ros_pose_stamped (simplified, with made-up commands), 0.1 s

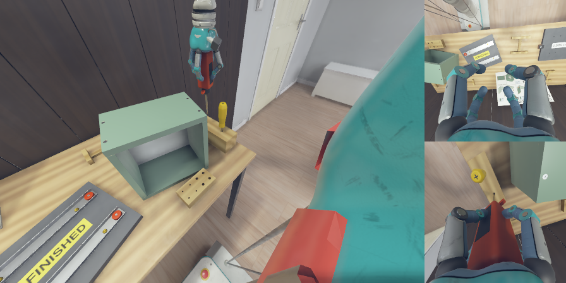R 487 -389 273, 3 -1 -100, 94 35 3, 34, tips 0 -25 120, 24 0 121, 0 23 122, -24 0 122. L 341 292 522, -1 0 -100, -66 75 1, 48, tips 0 31 123, 31 0 123, 0 -30 123, -30 0 123. Base. Head -46 46. Camera 132 -58 459, 48 -50 -72, -72 -70 0
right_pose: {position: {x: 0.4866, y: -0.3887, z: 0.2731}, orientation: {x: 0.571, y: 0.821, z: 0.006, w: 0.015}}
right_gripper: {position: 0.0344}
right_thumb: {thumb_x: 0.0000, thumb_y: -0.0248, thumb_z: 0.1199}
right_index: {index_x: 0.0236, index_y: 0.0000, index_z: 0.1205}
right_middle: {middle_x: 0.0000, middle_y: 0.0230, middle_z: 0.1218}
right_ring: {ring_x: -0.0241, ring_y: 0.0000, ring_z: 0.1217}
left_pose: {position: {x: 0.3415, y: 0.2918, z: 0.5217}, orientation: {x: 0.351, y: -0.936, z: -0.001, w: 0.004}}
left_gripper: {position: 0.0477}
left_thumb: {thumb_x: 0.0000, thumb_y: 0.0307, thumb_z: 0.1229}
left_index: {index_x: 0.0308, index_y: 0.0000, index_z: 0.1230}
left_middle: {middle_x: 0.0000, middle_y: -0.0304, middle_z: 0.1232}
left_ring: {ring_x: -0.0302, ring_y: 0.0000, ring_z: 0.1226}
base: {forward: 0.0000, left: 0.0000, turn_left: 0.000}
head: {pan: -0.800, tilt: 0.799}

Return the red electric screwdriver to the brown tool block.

right_pose: {position: {x: 0.4869, y: -0.3970, z: 0.2424}, orientation: {x: 0.589, y: 0.808, z: 0.006, w: 0.017}}
right_gripper: {position: 0.0194}
right_thumb: {thumb_x: 0.0000, thumb_y: 0.0160, thumb_z: 0.0888}
right_index: {index_x: -0.0244, index_y: 0.0000, index_z: 0.0722}
right_middle: {middle_x: 0.0000, middle_y: -0.0259, middle_z: 0.0687}
right_ring: {ring_x: 0.0259, ring_y: 0.0000, ring_z: 0.0681}
left_pose: {position: {x: 0.3414, y: 0.2921, z: 0.5215}, orientation: {x: 0.351, y: -0.936, z: -0.001, w: 0.004}}
left_gripper: {position: 0.0478}
left_thumb: {thumb_x: 0.0000, thumb_y: 0.0313, thumb_z: 0.1229}
left_index: {index_x: 0.0309, index_y: 0.0000, index_z: 0.1230}
left_middle: {middle_x: 0.0000, middle_y: -0.0311, middle_z: 0.1231}
left_ring: {ring_x: -0.0313, ring_y: 0.0000, ring_z: 0.1227}
head: {pan: -0.799, tilt: 0.799}
